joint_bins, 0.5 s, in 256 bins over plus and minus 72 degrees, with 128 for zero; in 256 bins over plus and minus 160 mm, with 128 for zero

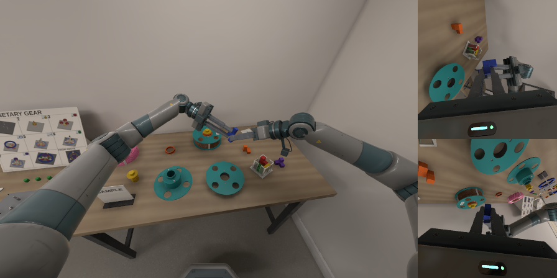R joints 60 54 -60 121 -103 47 -148, 616 -116 192, 42 72 -56, -61 68 42, 19. L joints 71 17 -66 66 -49 76 32, 640 -89 204, -38 -85 -37, 11 -44 89, 19. Torso joints 674. Base. Head 0 41. Camera 140 -1 607, 75 0 -66, 0 -100 0

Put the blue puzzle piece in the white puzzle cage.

128 130 129 129 130 128 128 59 128 128 128 128 128 128 128 26 128 128 128 128 128 128
